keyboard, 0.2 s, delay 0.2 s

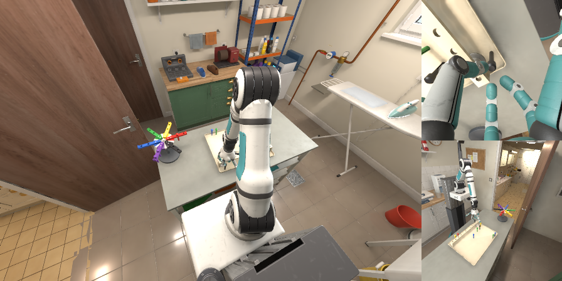R 104 822 480, 0 100 0, -92 0 -39, 26, tips 0 -21 146, 113 -37 129, 12 17 147, -13 17 146, -113 -36 129. Base. Camera 933, 0 78 63, 100 0 0

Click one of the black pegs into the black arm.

> a1
